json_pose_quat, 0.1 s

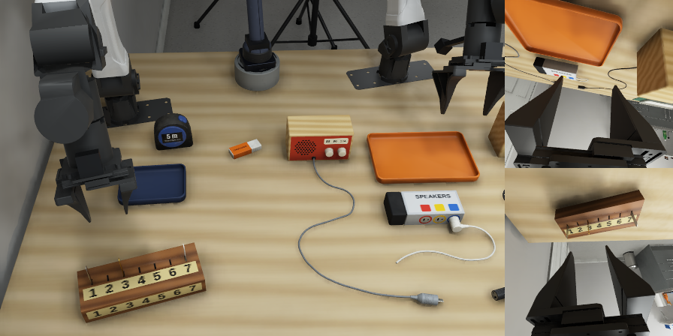R 435 -326 142, 45 3 -89, -6 100 0, 49. L 312 312 105, 57 -17 -80, 23 97 -4, 75. Camera 958 -233 743, -67 16 -73, 23 97 0
{"right": {"position": [0.435, -0.326, 0.142], "rotation": [0.232, -0.031, 0.972, 0.006], "gripper": 0.049}, "left": {"position": [0.312, 0.312, 0.105], "rotation": [0.310, 0.103, 0.943, -0.057], "gripper": 0.075}}

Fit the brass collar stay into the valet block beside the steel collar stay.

{"right": {"position": [0.421, -0.327, 0.159], "rotation": [0.237, -0.034, 0.971, 0.006]}}
